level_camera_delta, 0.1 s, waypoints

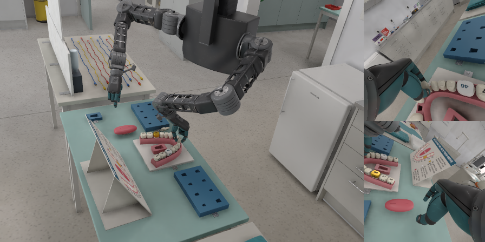R -252 910 1501, 0 100 0, -8 0 -100, 28, tips 15 17 125, 15 77 125, 7 43 74, -10 40 66. L 82 1004 1344, -1 100 0, -99 -1 11, 5, tips 15 -32 124, 16 -60 125, 6 -44 63, -10 -42 57. Base. Camera 1082, 5 55 83, 100 -9 0

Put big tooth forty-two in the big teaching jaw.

R501500500t500500500i500500501m500500500r500500500 L500509500500501500495t501490498i502511496m500500500
